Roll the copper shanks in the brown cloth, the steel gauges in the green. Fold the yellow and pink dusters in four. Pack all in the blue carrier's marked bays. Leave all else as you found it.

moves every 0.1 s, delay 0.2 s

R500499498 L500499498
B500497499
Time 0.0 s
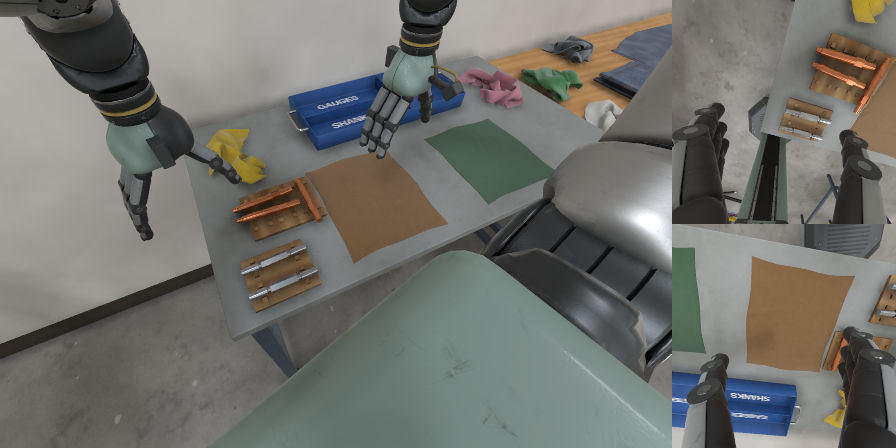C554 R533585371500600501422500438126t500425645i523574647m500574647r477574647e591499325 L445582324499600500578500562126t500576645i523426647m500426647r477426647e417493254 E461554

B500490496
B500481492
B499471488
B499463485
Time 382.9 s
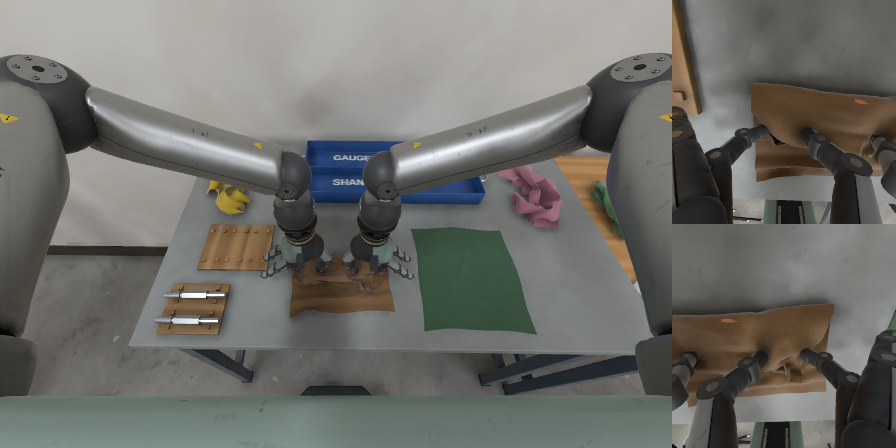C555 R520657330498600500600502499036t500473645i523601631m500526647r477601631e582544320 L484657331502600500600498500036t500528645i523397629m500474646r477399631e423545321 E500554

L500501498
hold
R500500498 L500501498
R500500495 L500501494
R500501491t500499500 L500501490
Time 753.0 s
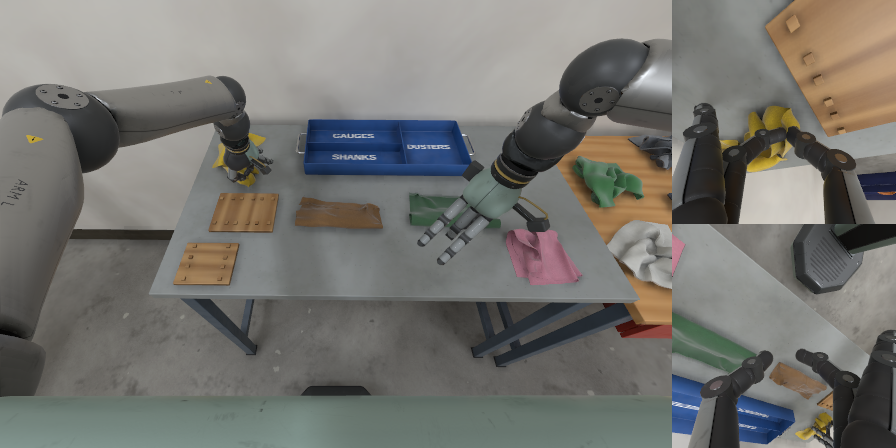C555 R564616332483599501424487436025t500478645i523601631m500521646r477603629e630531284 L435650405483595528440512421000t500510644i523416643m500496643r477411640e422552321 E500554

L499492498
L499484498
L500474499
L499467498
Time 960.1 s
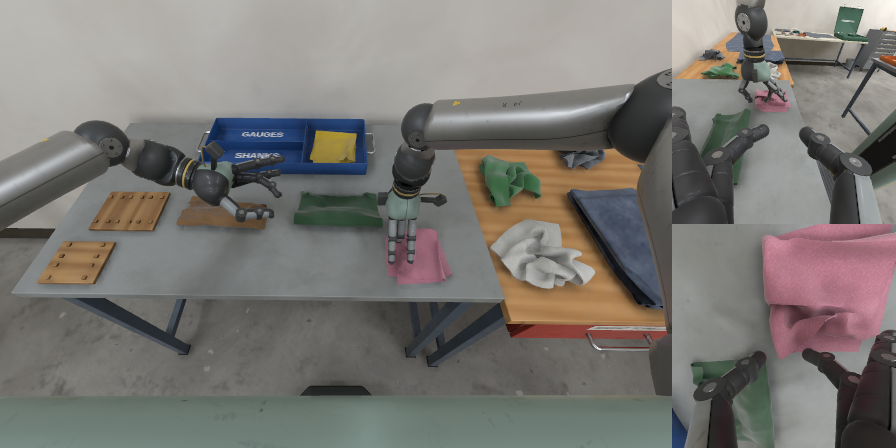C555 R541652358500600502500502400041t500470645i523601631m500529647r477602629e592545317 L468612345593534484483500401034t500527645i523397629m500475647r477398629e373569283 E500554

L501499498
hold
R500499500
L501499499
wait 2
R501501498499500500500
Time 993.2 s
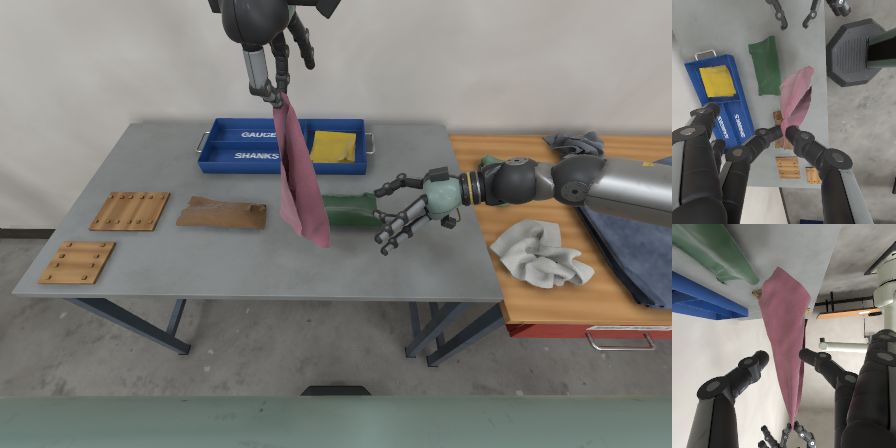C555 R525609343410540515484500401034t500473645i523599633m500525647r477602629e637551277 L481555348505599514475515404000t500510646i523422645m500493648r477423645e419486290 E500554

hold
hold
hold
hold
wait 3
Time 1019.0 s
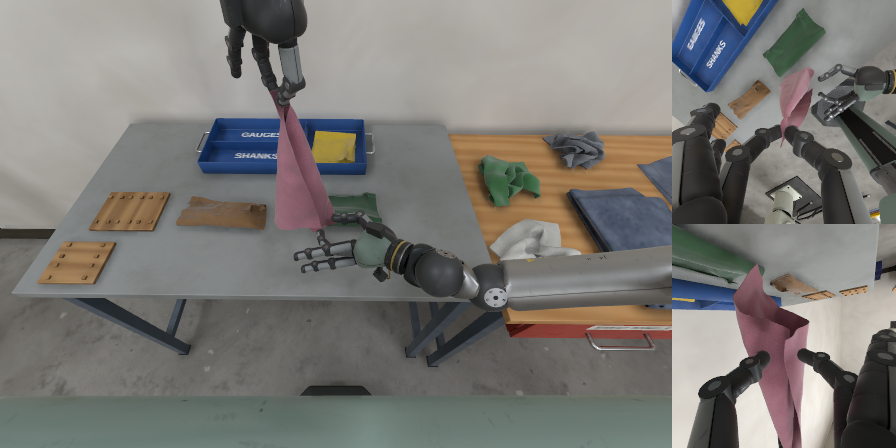C555 R500622337424526559439500421030t500475645i523599633m500523647r477602629e626576288 L481555348491599512564515425000t500509645i523422645m500493648r477423645e437475281 E500554

R488501506
R488501504
R488500501e490501511
R488500500
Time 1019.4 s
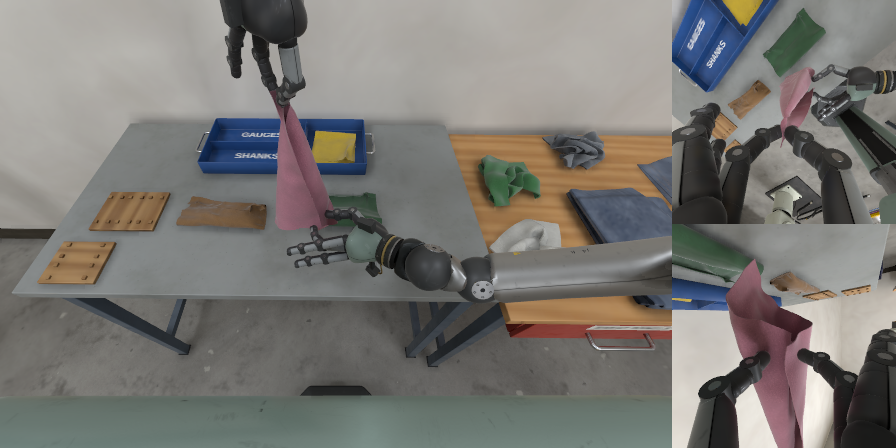C555 R496623340423526559439500421030t500475645i523599633m500523647r477602629e622577291 L481555348491599512564515425000t500509645i523422645m500493648r477423645e437475281 E500554

R488499500
R491499500
R494500499
R497500499
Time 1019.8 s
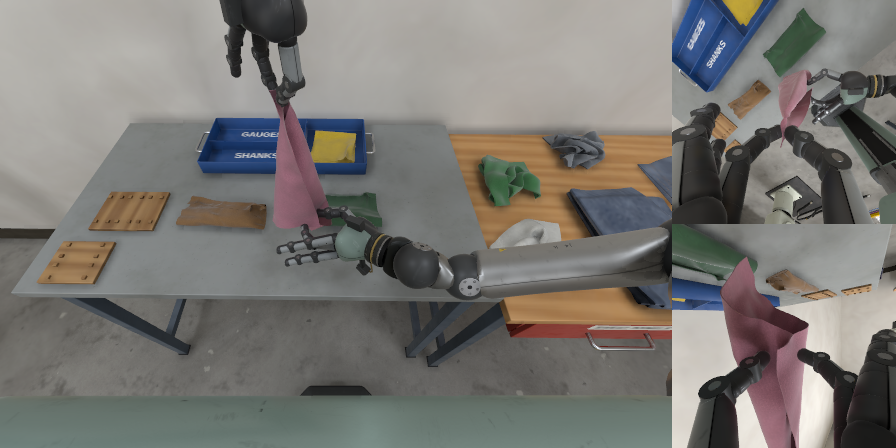C555 R491622341423526559439500421030t500475645i523599633m500523647r477602629e618578295 L481554348491599512564515425000t500509645i523422645m500493648r477423645e437475280 E500554

hold
R499499498
hold
hold
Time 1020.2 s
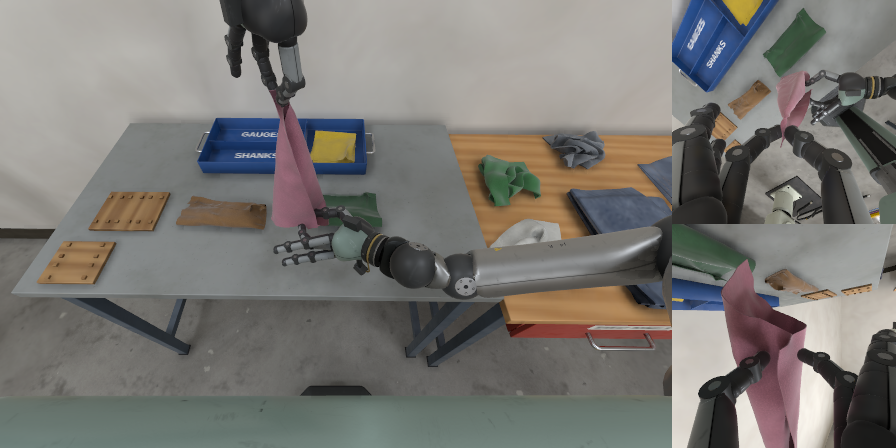C555 R490623341424526559439500421030t500475645i523599633m500523647r477602629e617579296 L481554348491599512564515425000t500509645i523422645m500493648r477423645e437475280 E500554

hold
hold
hold
hold
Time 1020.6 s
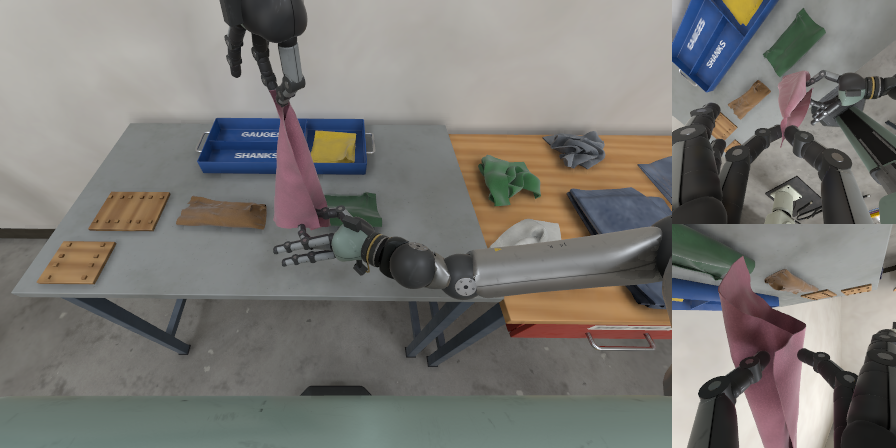C555 R490623341424526559439500421030t500475645i523599633m500523647r477602629e617579296 L481554348491599512564515425000t500509645i523422645m500493648r477423645e437475280 E500554

hold
hold
hold
hold
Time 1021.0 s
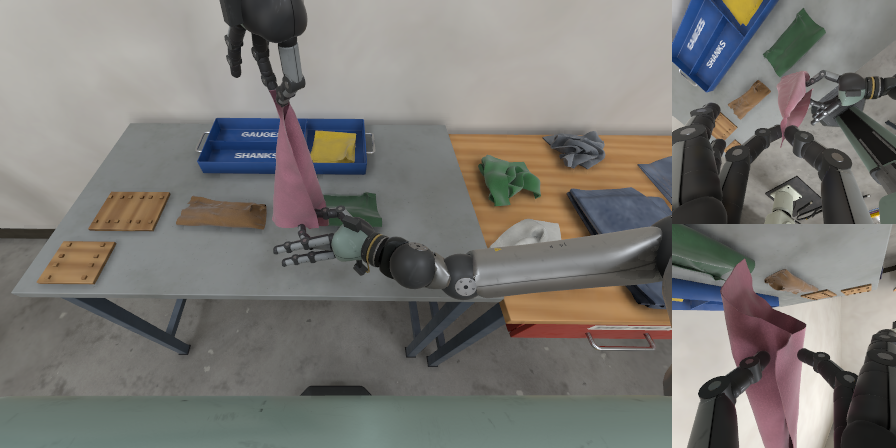C555 R490623341424526559439500421030t500475645i523599633m500523647r477602629e617579296 L481554348491599512564515425000t500509645i523422645m500493648r477423645e437475280 E500554

hold
hold
hold
hold
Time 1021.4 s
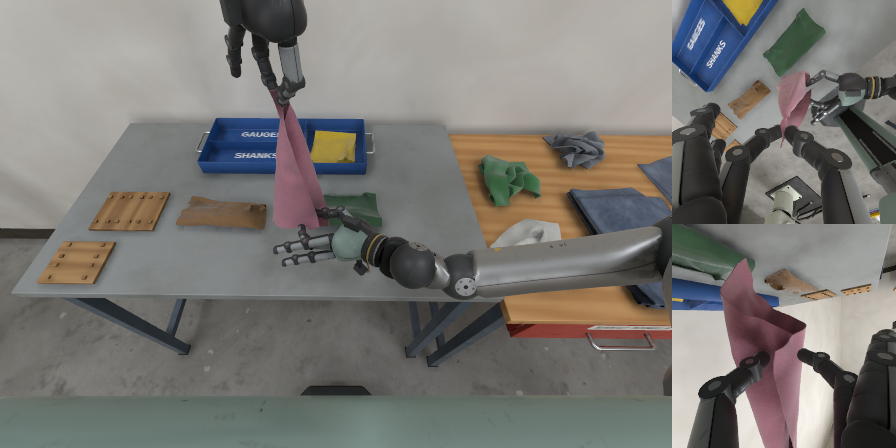C555 R490623341424526559439500421030t500475645i523599633m500523647r477602629e617579296 L481554348491599512564515425000t500509645i523422645m500493648r477423645e437475280 E500554

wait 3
Rt500503500m500498500
Rt500504499i500503497m500495499
Rt500507498i500501499m500489497r500497502
Rt500503500i500504496m500497500r500500499
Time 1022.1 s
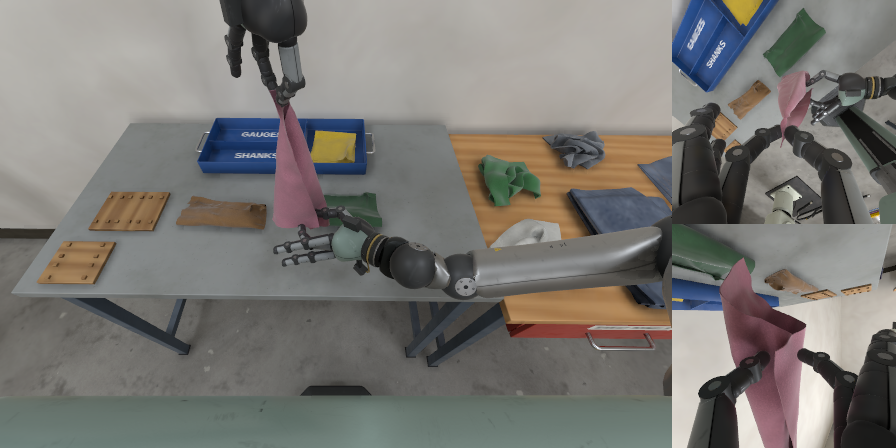C555 R490623341424526559439500421030t500475645i523599633m500523647r477602629e617579296 L481554348491599512564515425000t500509645i523422645m500493648r477423645e437475280 E500554

Rt500504499i500504496m500495499r500500499
Rt500508498i500501499m500490497r500496503
Rt500500501i500505496m500500501r500502499
Rt500500501m500500501r500502499
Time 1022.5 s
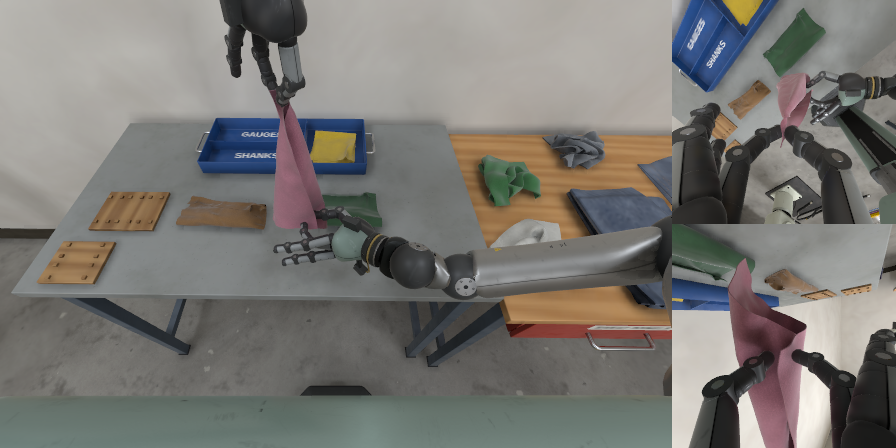C555 R490623341424526559439500421018t500480644i523598633m500516646r477601630e617579296 L481554348491599512564515425000t500509645i523422645m500493648r477423645e437475280 E500554

Rt500505499i500503497m500494498r500498502
Rt500499501i500504497m500503501r500501499
Rt500500501m500502501r500501499
Rt500500501i500504497m500501501
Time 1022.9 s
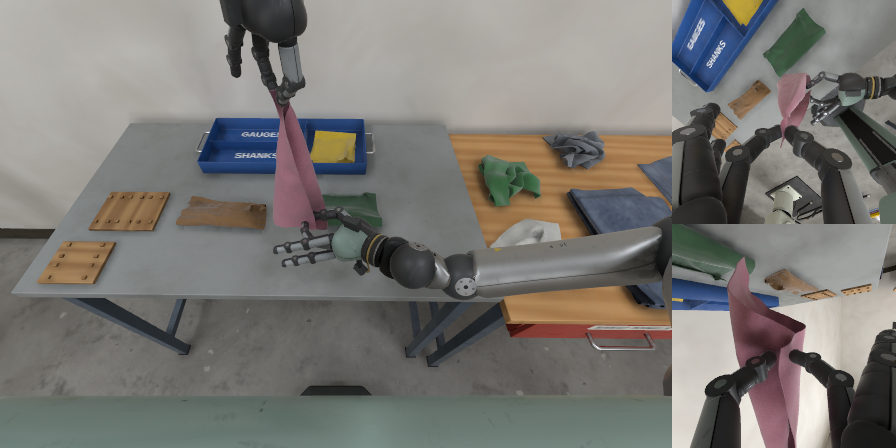C555 R490623341424526559439500421011t500483644i523600632m500512645r477602630e617579296 L481554348491599512564515425000t500509645i523422645m500493648r477423645e437475280 E500554

Rt500505499i500501499m500493498r500497502
Rt500501500i500502498m500501501r500501500
Rt500501500m500501501
Rt500503499i500501499m500498500r500502499
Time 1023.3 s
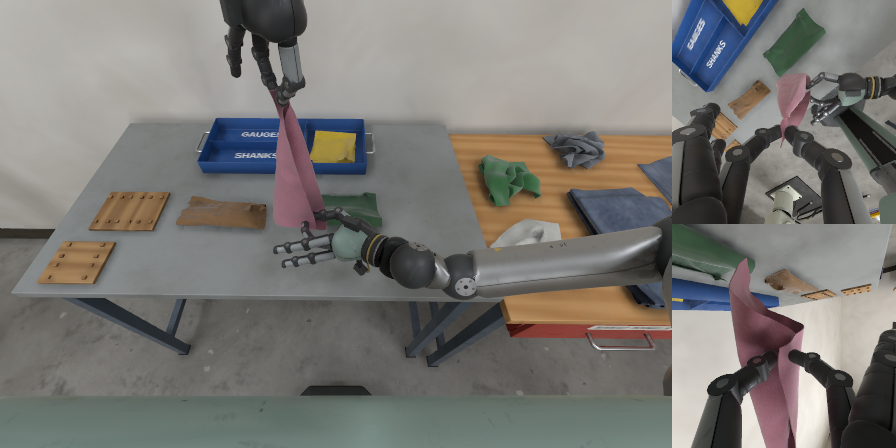C555 R490623341424526559439500421009t500484645i523601630m500511645r477601630e617579296 L481554348491599512564515425000t500509645i523422645m500493648r477423645e437475280 E500554

Rt500508497i500496504m500489495r500496503
Rt500511496i500494505m500485493r500494505
Rt500510496i500494505m500486493r500494505
Rt500511496i500494505m500485493r500494505
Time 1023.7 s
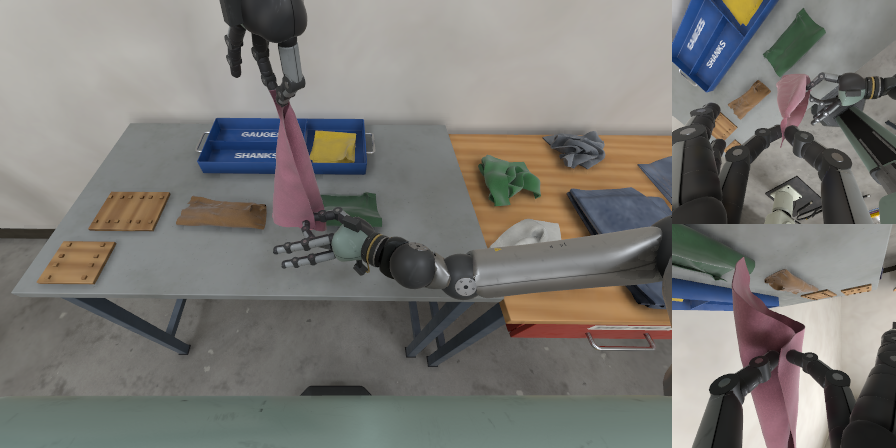C555 R490623341424526559439500421002t500488644i523602630m500508645r477602630e617579296 L481554348491599512564515425000t500509645i523422645m500493648r477423645e437475280 E500554

Rt500511495i500494505m500484492r500494505
Ri500493505r500493505
Rt500511495m500483492r500493504
Rr500494504
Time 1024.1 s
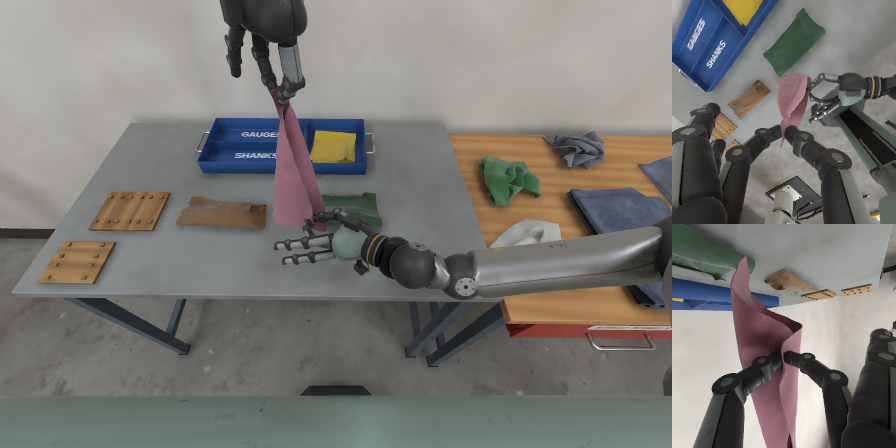C555 R490623341424526559439500421000t500490644i523595636m500506644r477594636e617579296 L481554348491599512564515425000t500509645i523422645m500493648r477423645e437475280 E500554

Ri500496502r500494504
Rt500512495i500496502r500494503
Ri500495503r500497501
Ri500495503r500499500
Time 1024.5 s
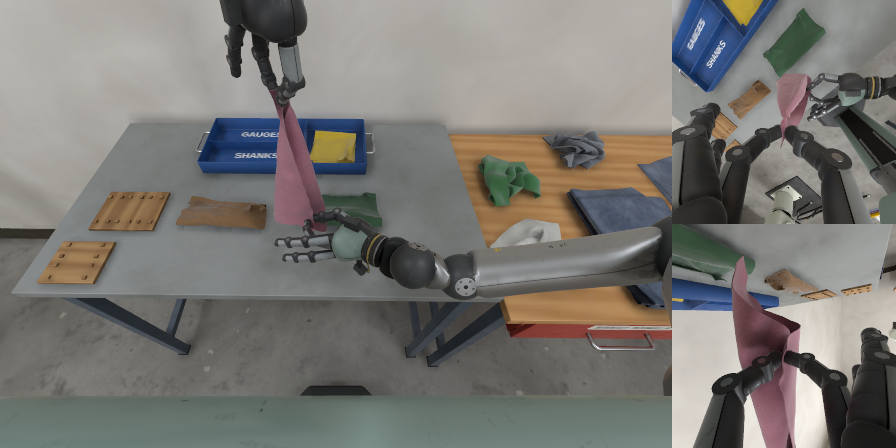C555 R490623341424526559439500421000t500490644i523588640m500506644r477587641e617579296 L481554348491599512564515425000t500509645i523422645m500493648r477423645e437475280 E500554

Rm500482491r500497501
Ri500498501r500495502
hold
Rt500513494
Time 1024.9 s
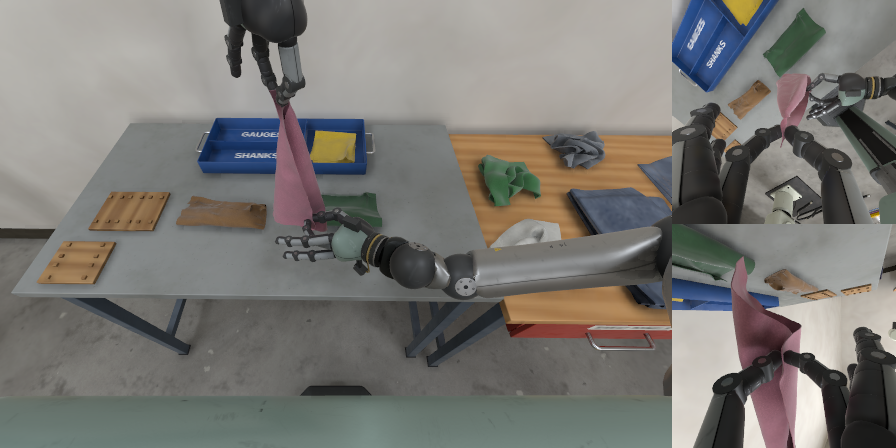C555 R490623341424526559439500421000t500490644i523583643m500506645r477582643e617579296 L481554348491599512564515425000t500509645i523422645m500493648r477423645e437475280 E500554

Ri500499500
hold
Ri500498500
Ri500497501
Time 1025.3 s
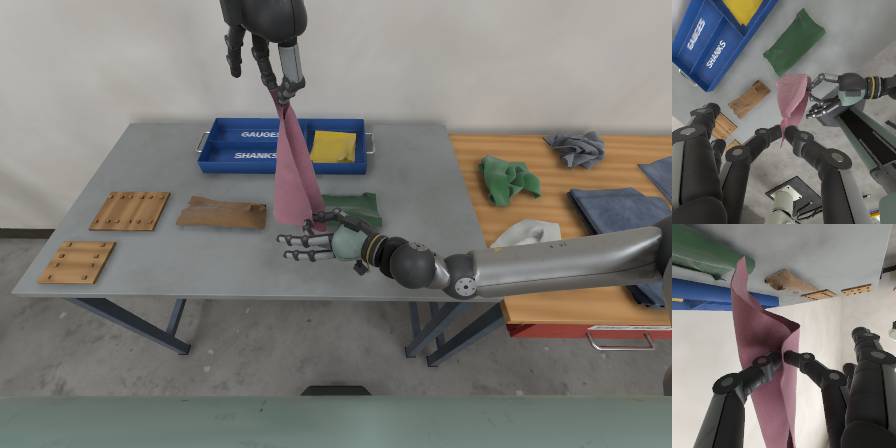C555 R490623341424526559439500421000t500490644i523581644m500506645r477578645e617579296 L481554348491599512564515425000t500509645i523422645m500493648r477423645e437475280 E500554

hold
hold
hold
hold
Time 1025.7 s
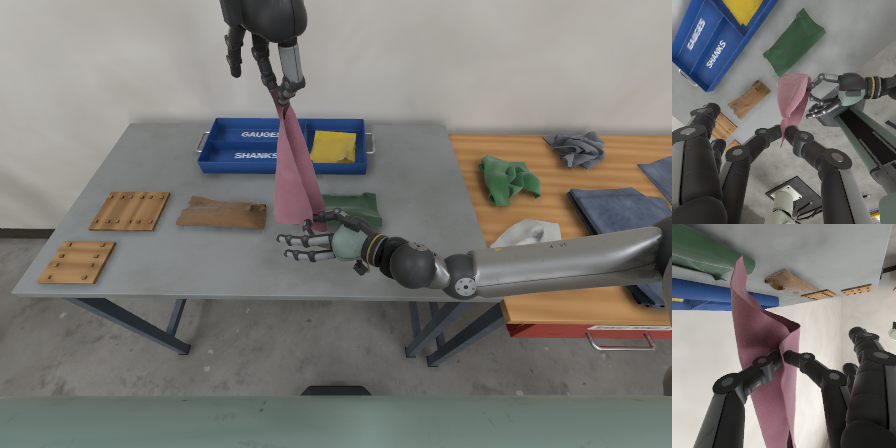C555 R490623341424526559439500421000t500490644i523579645m500506645r477578645e617579296 L481554348491599512564515425000t500509645i523422645m500493648r477423645e437475280 E500554

hold
hold
hold
hold
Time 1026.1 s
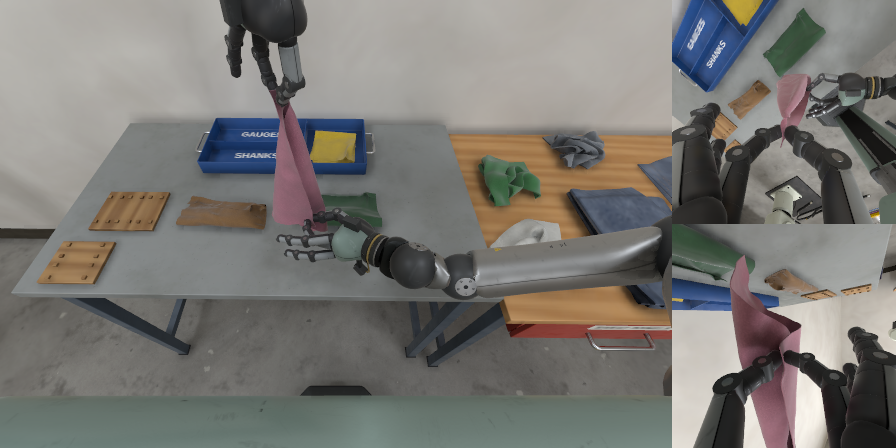C555 R490623341424526559439500421000t500490644i523578645m500506645r477578645e617579296 L481554348491599512564515425000t500509645i523422645m500493648r477423645e437475280 E500554

R501499499500499499500 L499500498500498499500
R503498499 L498500498500497499500
R506497499499498498500 L498500498500495499500
R509496499498497497500 L498501498500492499500
R511495499498497497500 L498502498500490498500
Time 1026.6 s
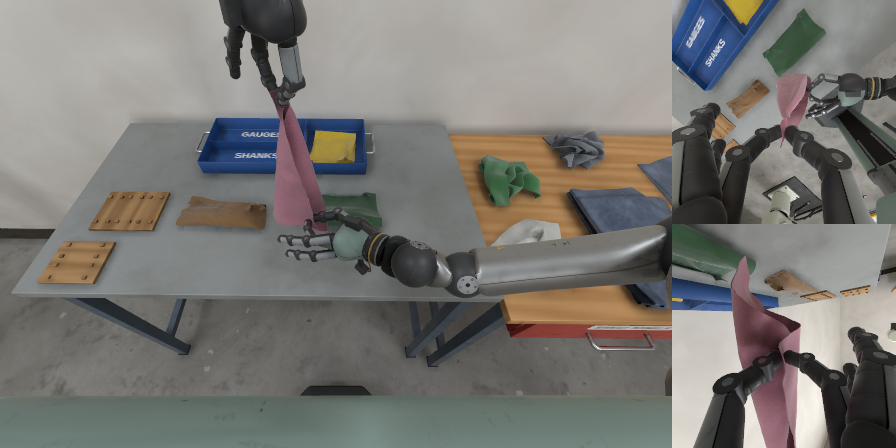C555 R491622341423527558440500420000t500490644i523578645m500506645r477578645e618578296 L481555348492599512566514426000t500509645i523422645m500493648r477423645e436475281 E500554

R513495499498496496500 L498502498499489498500
R515494499497495495500 L497503498499487498500
R516493499497494494500 L497503498500485497500
R517493499497494494500 L497503498500484497500
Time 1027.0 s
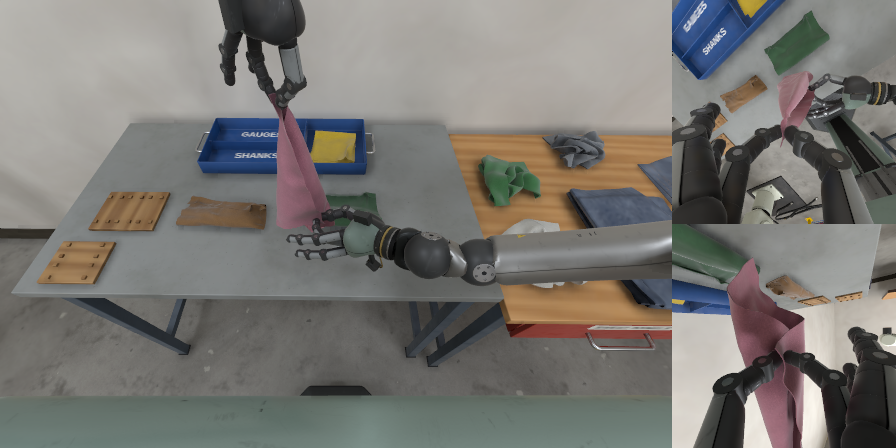C555 R496621341422532554444501417000t500490644i523578645m500506645r477578645e623571293 L480556348493599510576512436000t500509645i523422645m500493648r477423645e435476282 E500554

R517493499497494494500 L496504497499483497500
R518492499497493493500e510475492 L497504497499483497500
R518492499497493493500e508475493 L497504498500482497500
R517492499496494493500 L496504498500482497500
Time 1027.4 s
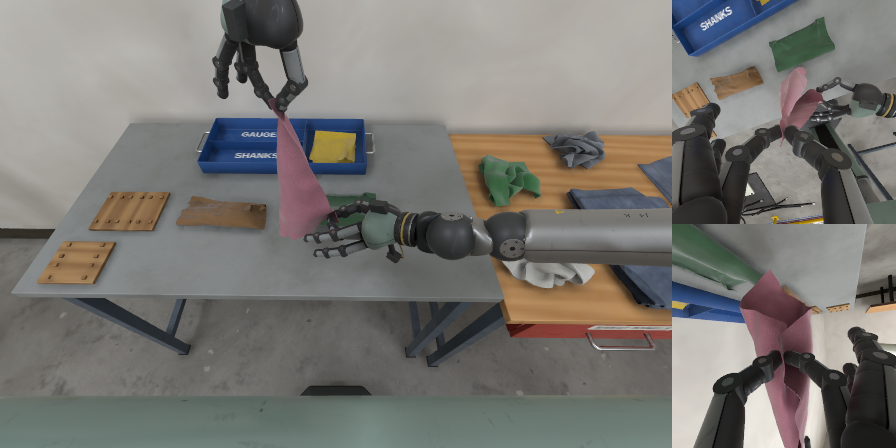C555 R503618341421541545451501413000t500490644i523578645m500506645r477578645e629561289 L480557347495600508590508457000t500509645i523422645m500493648r477423645e431478285 E500554

R517492500496494493500m500481490 L496505497499483497500
R515492500497494494500 L496504497499484496500
R514492500497494494500 L497504497500484497500
R511492500497494494500 L496504497500485497500
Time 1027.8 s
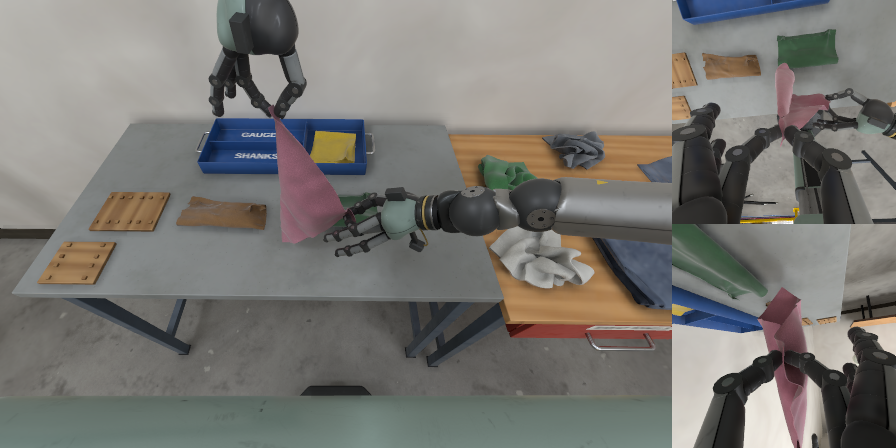C555 R511615340421551535460501408000t500490644i523578645m500507645r477578645e633552285 L478560347498600506598503482000t500509645i523422645m500493648r477423645e427481288 E500554

R510492500498495494500 L496504497499486497500
R510492500498496493500 L496505498498486497500
R510492500498497493500 L497505498498486497500
R509492500499497493500 L497505498498486497500
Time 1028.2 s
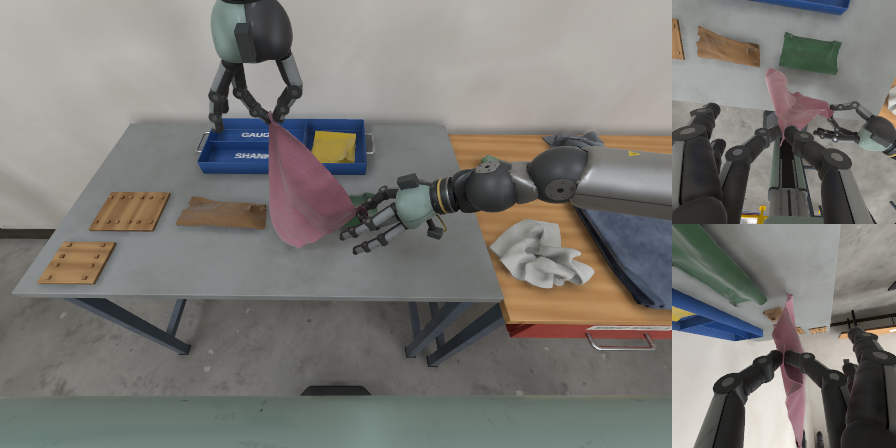C555 R517612340423559526468500405000t500490644i523578645m500507645r477578645e634547283 L477562346501600505600498506000t500509645i523422645m500493648r477423645e422484290 E500554

R509492500499497493500 L497505497498486497500
R509491500498497493500 L496505497498486497500
R509491500498496493500 L496505497498486497500
R509491500499496493500 L496505497498487497500
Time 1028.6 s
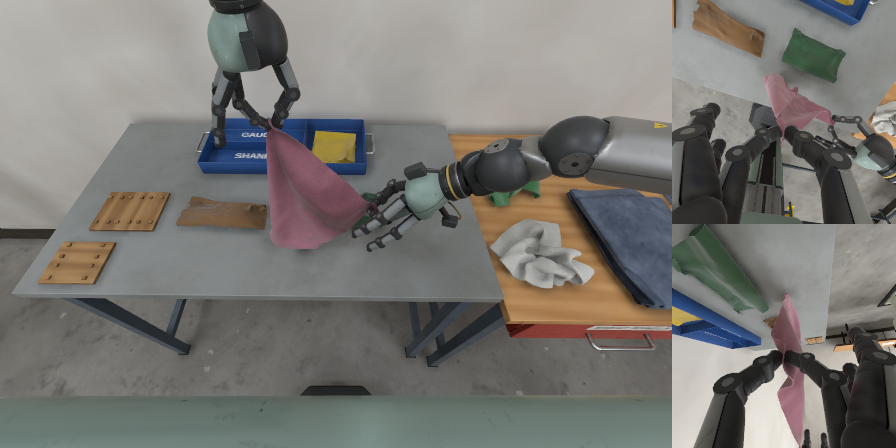C555 R522609341429567521472501404000t500490644i523578645m500507645r477578645e633542283 L477564346505600502596495527000t500509645i523422645m500493648r477423645e418487292 E500554

R509491500499497492500 L496506498498486497500
R508491500498497492500 L496507497498486497500
R506490500498497493500 L496506497498486497500
R506490501499496493500 L496506497498486497500
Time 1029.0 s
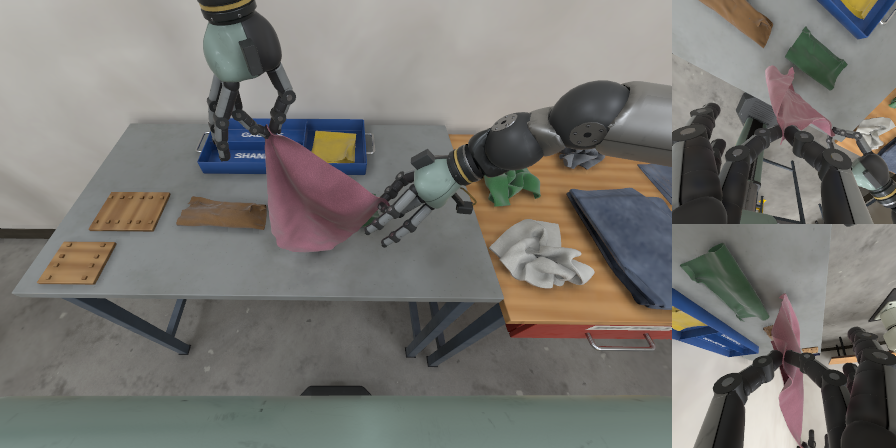C555 R527606341435575516477501403000t500490644i523578645m500506645r477578645e632537284 L475567345509600501588492547000t500509645i523422645m500493648r477423645e413491293 E500554

R506491500499496493500 L496506497498486497500
R504491500498497492500e489482509 L497506497498486497500
R503490500498497492500 L497507497498486497500
R502489500499496492500 L496507496498486497500e489508500
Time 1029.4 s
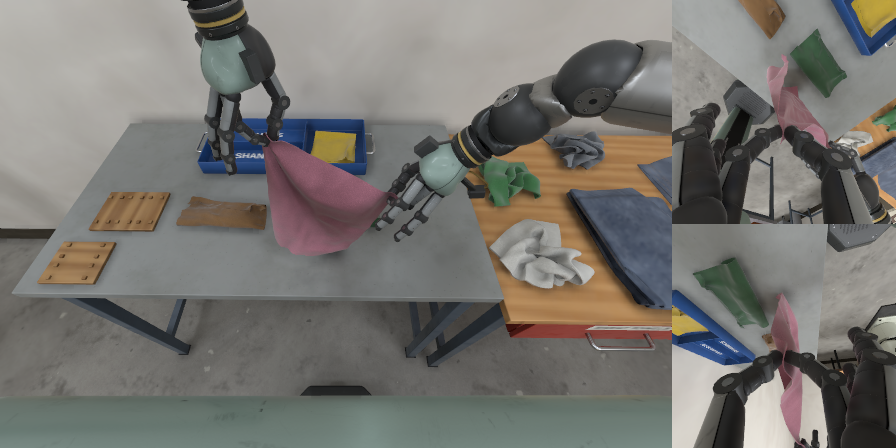C555 R530602341443581511483501401000t500490644i523578645m500506645r477578645e629532286 L474570345514599500575490565000t500509645i523422645m500493648r477423645e408495294 E500554

R502489499499497491500 L496507496497486496500e489508500
R501489498499497490500 L496508496496485496500
R500488499499497490500 L495509496496484497500
R500487499499497489500 L495510496496483497500
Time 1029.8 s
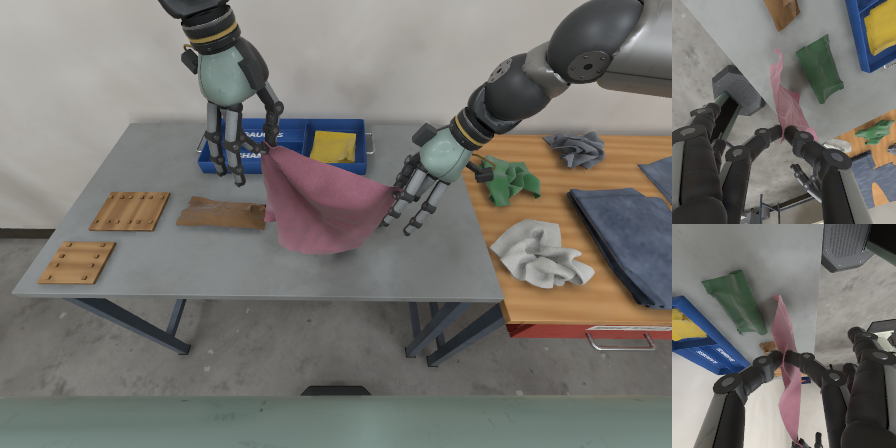C555 R532598341453588506488500401000t500490644i523578645m500506645r477578645e624524290 L473573344519598500559489580000t500509645i523422645m500493648r477423645e402499294 E500554

R501486499500496488500 L496511495496482496500
R500486498500496488500 L496511495496482496500
R500487498499497489500 L495510495496483497500
R500487498499497489500 L495510495496484497500
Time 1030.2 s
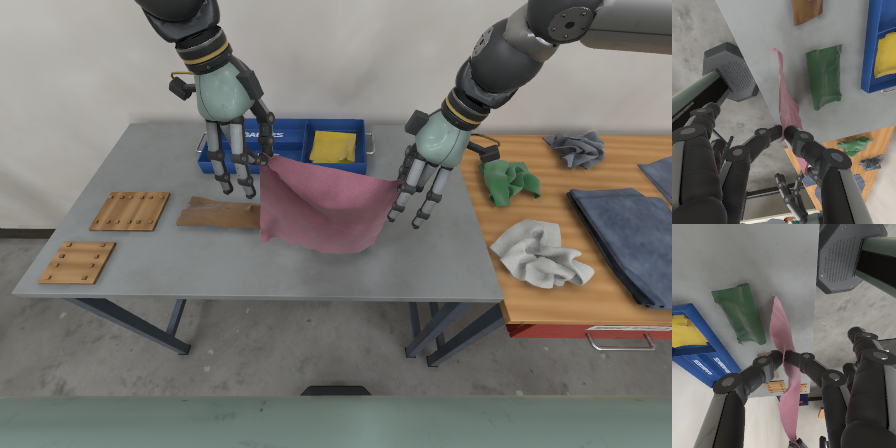C555 R532593341467594503493501400000t500490644i523578645m500506645r477578645e615515294 L472578342524597499536492593000t500509645i523422645m500493648r477423645e396505295 E500554

R501488499500497490500 L497509495496486497500
R501490498500497492500 L498507496497488497500
R501492498499498493500 L498506496497490498500
R500495498499499494500e483487501 L498504497498493499500
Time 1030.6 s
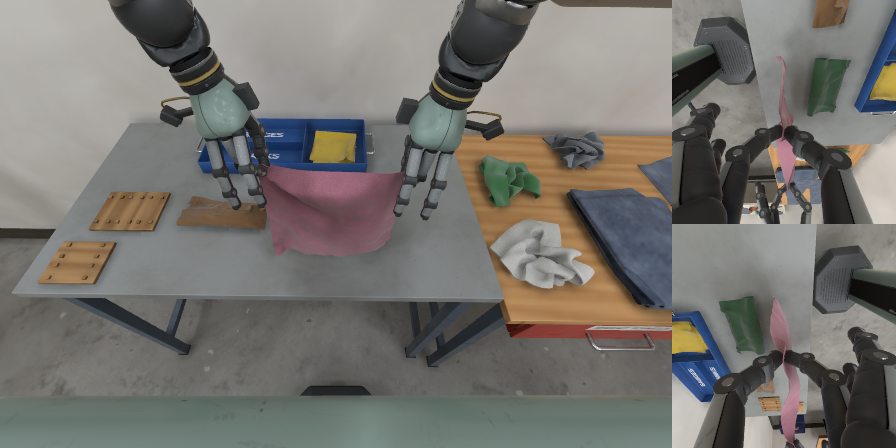C555 R533588341483599501498501400000t500490644i523578645m500506645r477578645e606506297 L470583341529596500512497599000t500509645i523422645m500493648r477423645e391511294 E500554

R500496499500499496500e487488499 L499502498499495499500
Re493493499 L500501498
hold
hold
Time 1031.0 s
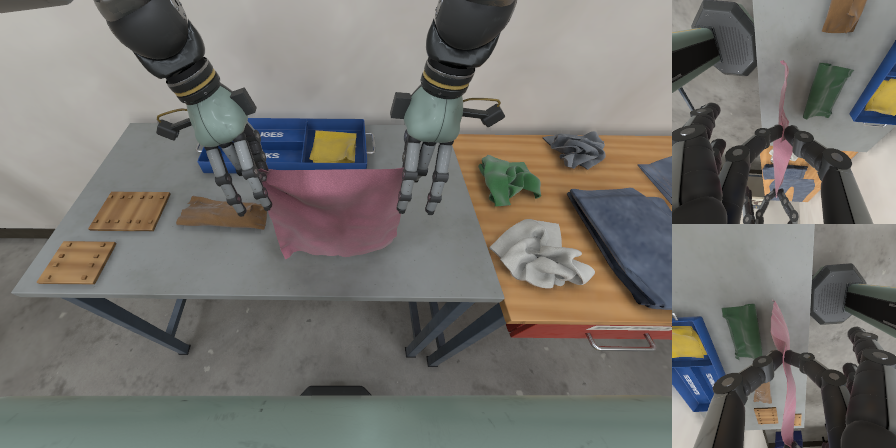C555 R533585341491600500501500400000t500490644i523578645m500506645r477578645e599501297 L469585340531595500500500600000t500509645i523422645m500493648r477423645e388513293 E500554

hold
hold
hold
R501499498 L501499499
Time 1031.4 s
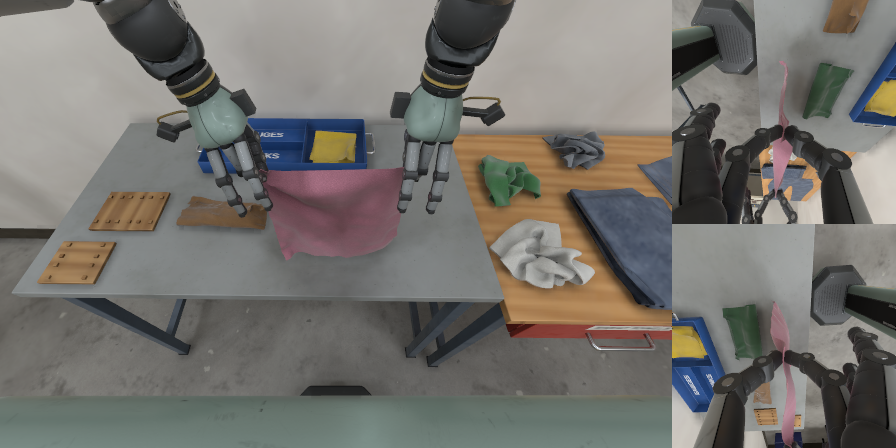C555 R533585341491600500501500400000t500490644i523578645m500506645r477578645e599500297 L469585340532595500499500600000t500509645i523422645m500493648r477423645e388514293 E500554

hold
R501500499
L501499498
hold
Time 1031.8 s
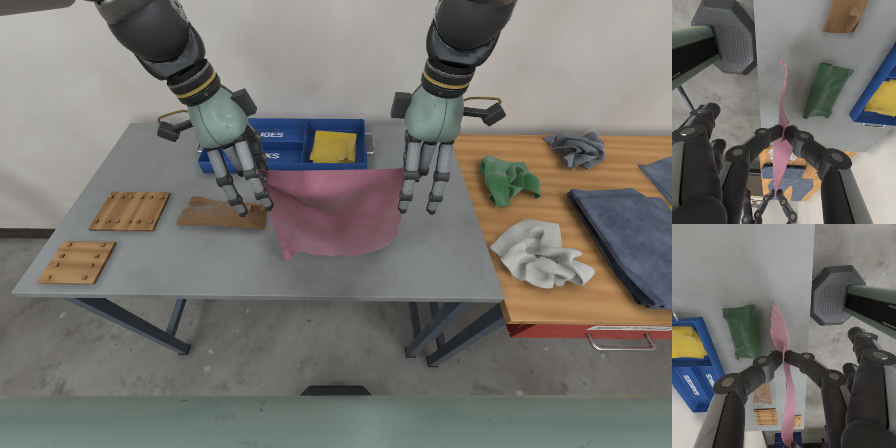C555 R533585341491600500501500400000t500490644i523578645m500506645r477578645e599500297 L469585340532595500499500600000t500509645i523422645m500493648r477423645e388514293 E500554

hold
hold
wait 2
R501499494 L501499494500500501500
R501499488 L501499488
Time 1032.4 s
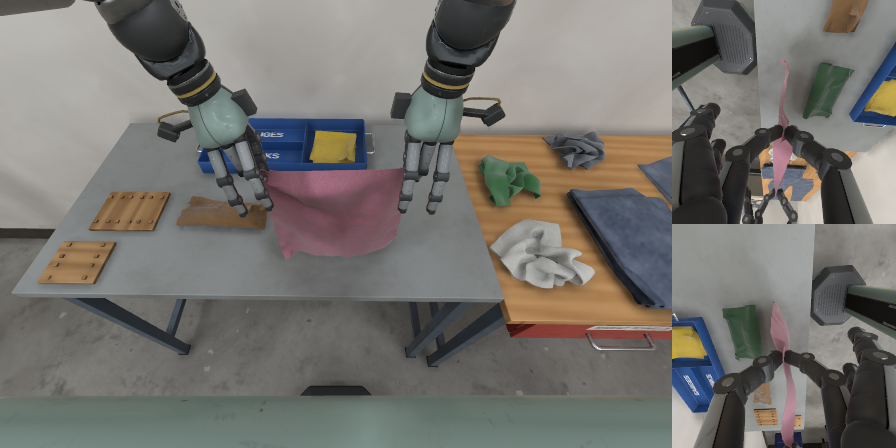C555 R533585341491600500501500400000t500490644i523578645m500506645r477578645e599500297 L470585340532595500499500600000t500509645i523422645m500493648r477423645e388514293 E500554

R500499480 L501500480500500502500e498496496
R500499473 L501500474500500503500e498494494
R500500469 L502500469500500503500
R500500468 L502500468500500503500
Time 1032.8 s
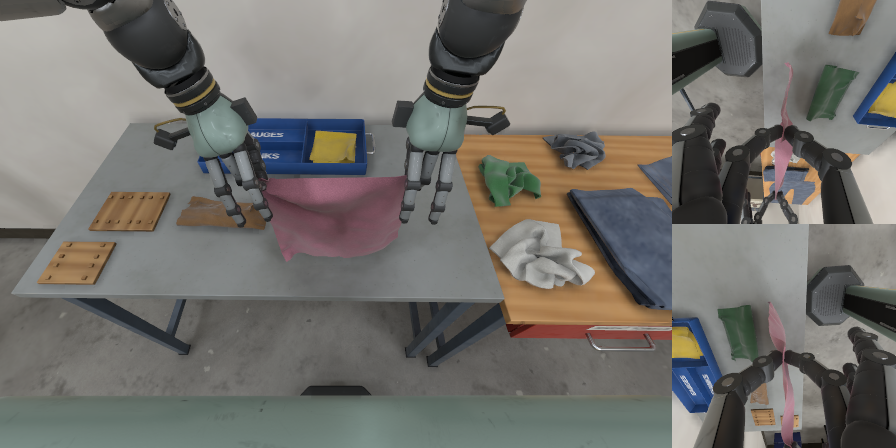C555 R533585334491600500501500400000t500490644i523578645m500506645r477578645e601500295 L470586334529596500499500600000t500509645i523422645m500493648r477423645e387513292 E500554

R500500470 L501501470
R501501472 L501502472499500501500
R500504472 L501504472
R500506472e507500495 L501506472
